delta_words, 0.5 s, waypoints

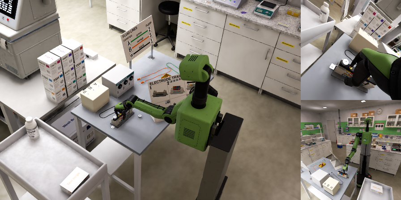R -153 1623 1573, 1 100 0, -77 0 64, 26, tips 15 18 124, 15 75 125, 7 43 74, -10 41 66. Base. Camera 2586, 2 68 73, 100 -3 0

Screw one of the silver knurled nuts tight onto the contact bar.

R left 28 down 1 near 7 tipaway 16 ccw 26 tipright 5 close 7t500506500i501494500m500500500r500500500 B500500500
